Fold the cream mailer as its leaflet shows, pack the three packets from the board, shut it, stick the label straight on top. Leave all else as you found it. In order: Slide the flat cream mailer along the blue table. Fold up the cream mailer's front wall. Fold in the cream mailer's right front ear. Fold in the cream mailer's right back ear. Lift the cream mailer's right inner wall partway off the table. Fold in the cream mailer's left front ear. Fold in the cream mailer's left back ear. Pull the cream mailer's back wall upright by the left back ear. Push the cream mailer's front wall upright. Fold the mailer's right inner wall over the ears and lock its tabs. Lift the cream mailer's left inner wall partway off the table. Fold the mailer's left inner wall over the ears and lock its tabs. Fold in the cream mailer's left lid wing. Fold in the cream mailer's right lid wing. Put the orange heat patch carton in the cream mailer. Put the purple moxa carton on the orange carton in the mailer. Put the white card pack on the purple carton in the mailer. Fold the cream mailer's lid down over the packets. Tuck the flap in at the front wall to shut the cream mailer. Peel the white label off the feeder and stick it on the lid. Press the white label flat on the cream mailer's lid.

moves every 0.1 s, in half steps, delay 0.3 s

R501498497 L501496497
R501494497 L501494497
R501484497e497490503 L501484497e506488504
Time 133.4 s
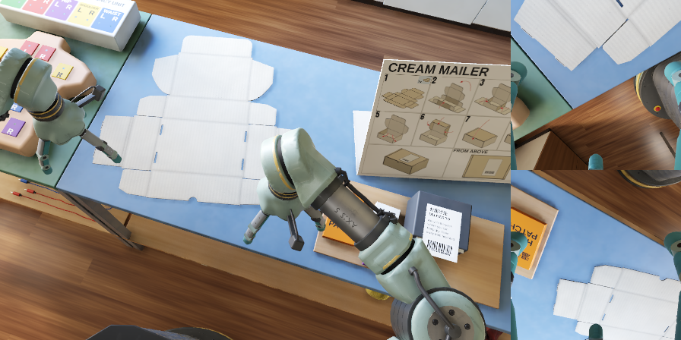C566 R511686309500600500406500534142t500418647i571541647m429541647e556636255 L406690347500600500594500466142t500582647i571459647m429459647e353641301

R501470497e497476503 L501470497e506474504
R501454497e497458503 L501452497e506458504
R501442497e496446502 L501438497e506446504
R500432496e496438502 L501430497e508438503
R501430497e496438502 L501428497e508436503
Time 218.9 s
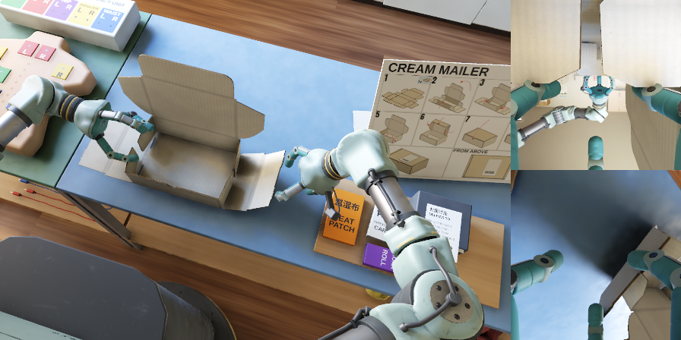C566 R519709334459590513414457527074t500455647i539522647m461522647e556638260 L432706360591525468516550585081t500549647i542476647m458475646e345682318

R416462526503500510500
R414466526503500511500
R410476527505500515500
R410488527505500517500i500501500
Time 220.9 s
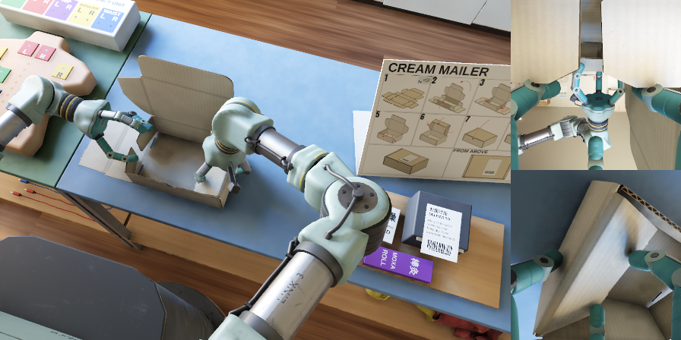C566 R477716347477597507407476529075t500454647i539523647m461524647e533637291 L432706360591525468517550585081t500549646i542476647m458475646e345682318

R500500500i498498500m502497500
R500504500498500494500i491494500m509493500
R500510500496500487500t500500501i490494500m510493500
R502514499499500477500i490494500m510493500 Lt500508500
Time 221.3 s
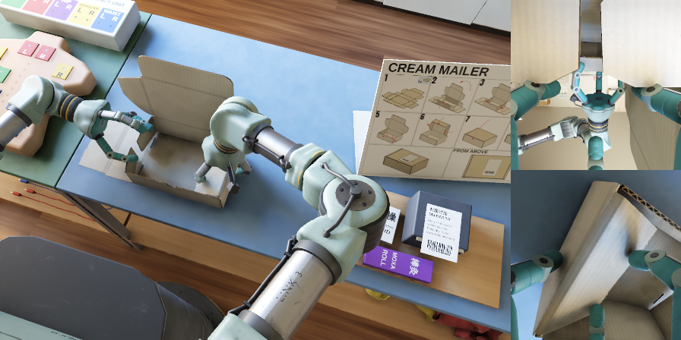C566 R477716347478597506407477529075t500454646i539523647m461524647e533637292 L432706360591525468516550585081t500549647i542476647m458475646e345682318

R503518497504500474500i489494500m511493500 Li529501496
R503520497512502471500i490494500m511493500
R505520494518502471500t500513498i486492495m513492495
R506520494523502472500t500529492i472482484m527484484
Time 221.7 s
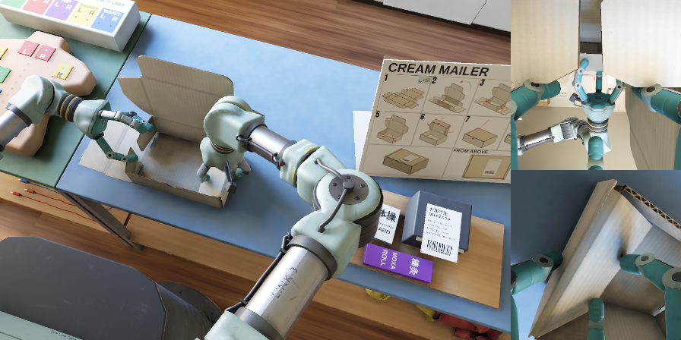C566 R477718347487599506405486529059t500454647i529517647m471517647e530636295 L432706360591525468517550585081t500549647i542476647m458475646e345681318

R506516494528502475500t500541483i462476470m537479470
R505512494533502479500t500533485i470481476m529483477 Li528501496
R500510494538502482500t500530486i479488485m521488485
R502510493542500485500 Li527502496
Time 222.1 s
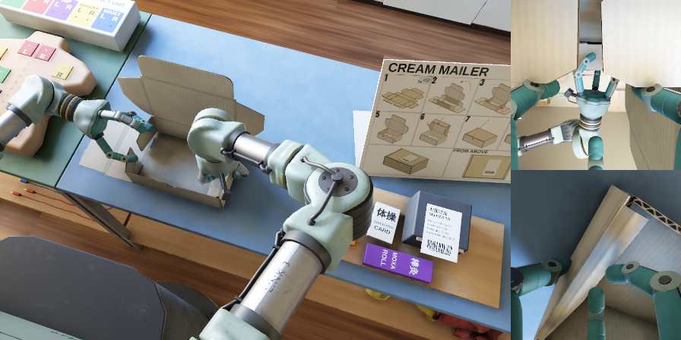C566 R479721346501599515404497529021t500467645i509507639m491506639e528636296 L432706361591525467517550585082t500549647i543475647m458475646e345681318

R504512493542500487500
R506514494542500487500t500527487i482488487m520488486
R508514493540500488500t500524489i485489490m517489489 L500532485
R509514495536500489500t500518492i491492494m511492493 L500510485e494504494
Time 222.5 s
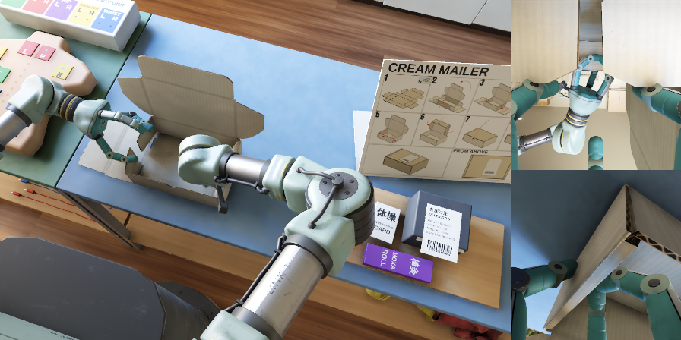C566 R480721346511593534404500529011t500472645i504505637m495504638e529637295 L432706360591525467517550585083t500549647i543475647m458475646e345681318

R509514495533502490500t500512495i496495498m506495497 L500480487i526503495e482496497
R508512498523502493500t500507498i502497502m500498501 L500452487i520501497e473488500
Rt500503499i505498503m497499502 L503426491t500492499i495504499m507504499e472482504
Rt500502499m498499501 L503430495t500478497i469510497m521512496
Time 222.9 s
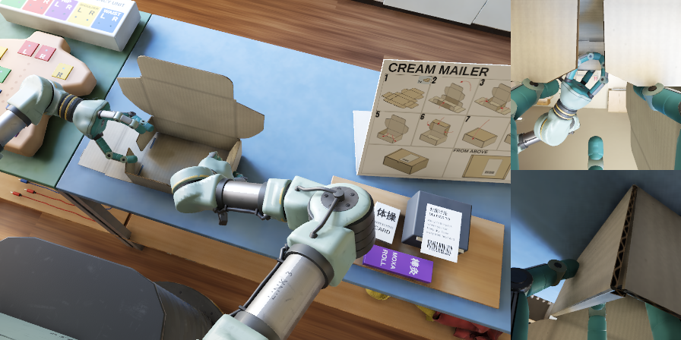C566 R480721345516583554404500529012t500473645i504506638m494505639e531643292 L432705360591526467516551585085t500552647i545475647m458475646e345681319

R505508496504500499500t500506499i501495501m502497500 Lt500466493i450519489m535520488
Ri500494500m503497499 Lt500502501i497496501m493496502
Rt500508498i497493499m506496498 Lm482490504
Rt500506498i499494499m504497498 L501496498
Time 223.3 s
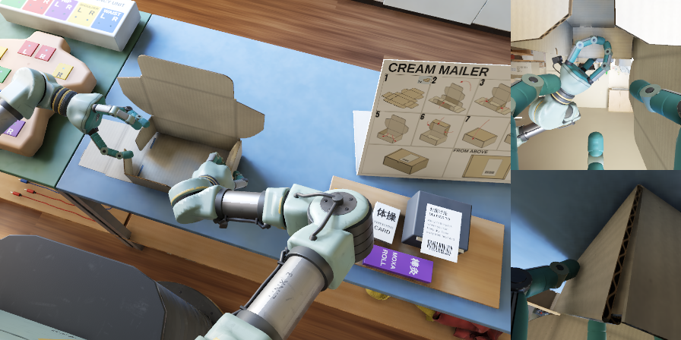C566 R481722346518579559404499530016t500473645i506508640m491506642e531647290 L432696359591525467517551585063t500541645i538482645m470482644e340679319

Rt500504499i501495500m501498500
Rt500502500i503496501m499500501
Rt500506499i499494499m502497499 L503496497499498502500t500494500i495503500m505503500
R507508496t500517494i487487490m515490490 L510492497494492514500t500488500i490506500m510506500
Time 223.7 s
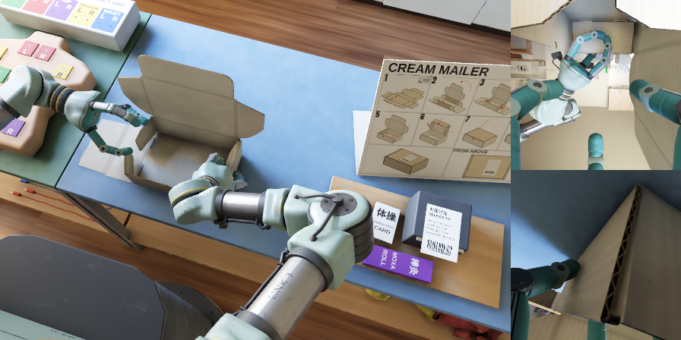C566 R481722346518578560405499530015t500474645i505508641m492506642e531647290 L432695359591525467517550585078t500548647i541477647m460477647e340678319

R511508495t500528486i476481477m527483477 L518490497489484526500t500488500i490506500m510506500
R513508494t500531483i474479472m529482472 L524484497486478538500t500487500i489506500m511506500
R514508492t500532482i474479472m531481471 L526484496486476542500t500487500i489506500m511506500
L528484496486474542500t500491500i489506500m511506500
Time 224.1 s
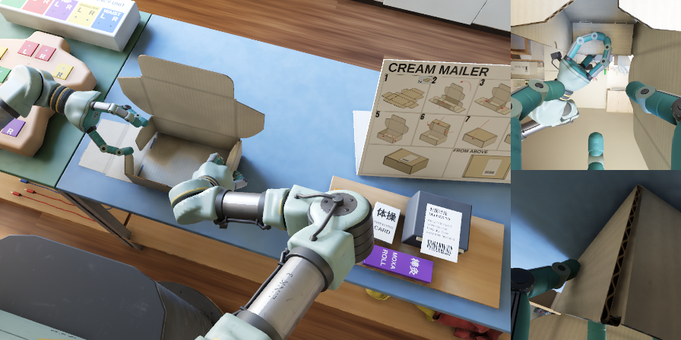C566 R481722346518578560404499530013t500474646i504508641m492506643e531647290 L432694359591527468513552584066t500540647i536479647m465480647e339678319

Rt500530483i476479473 L528484496484474543500t500494500i495503500m505503500
Rt500528484 L528484496484474543500t500498499
L529484498484474545500t500493497i494504497m506504497
Ri477482476 L529484498484474545500t500499500i499501500m501501500
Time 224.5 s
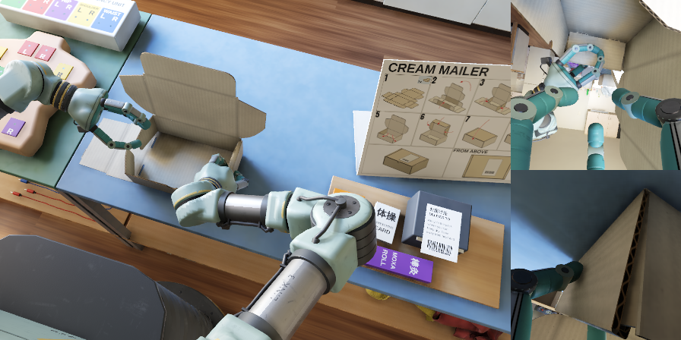C566 R482722345518577561404499529010t500478645i501506640m492506643e532647289 L436693359586545477491559580038t500527647i524486647m477486647e336673322

Rm531483472 L529484498484474545500t500496499i494503498m506503498
L530484497484474545500t500493498i491505496m509505496
L530484497484474545500t500501501i500500501m499499501
L534486496484474545500m496498502
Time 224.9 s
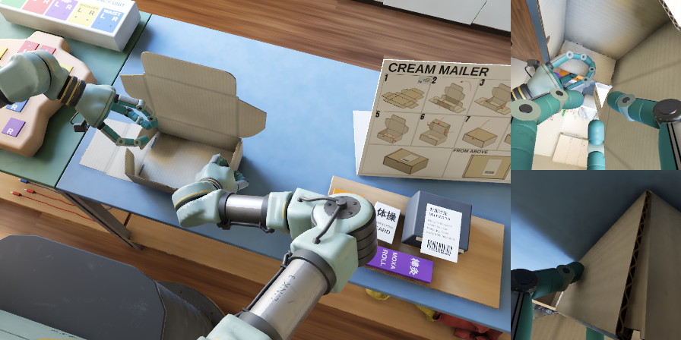C566 R482722345518577561404499529008t500479645i501505640m492504642e532647288 L440692359577562483466561572030t500523646i521488646m480489646e337665328

L539488497486474544500
L549494496488472543500
L561498494490470543500t500501500
Rm532484472 L573504492493470544500
